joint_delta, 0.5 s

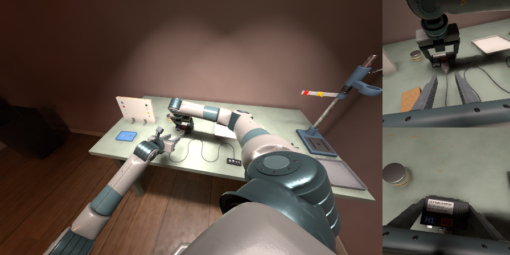R joints 52 53 -54 93 -139 96 90, 663 -517 31, 21 -40 -89, -88 -48 1, 109. L joints 46 -7 -67 91 -153 53 17, 571 -354 92, 38 -78 -50, -90 -44 0, 48. Torso joints 690. Camera 117 -62 624, 55 -52 -65, -69 -72 0

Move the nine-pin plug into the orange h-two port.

R517502502392505412391486 L504511505532505522507500
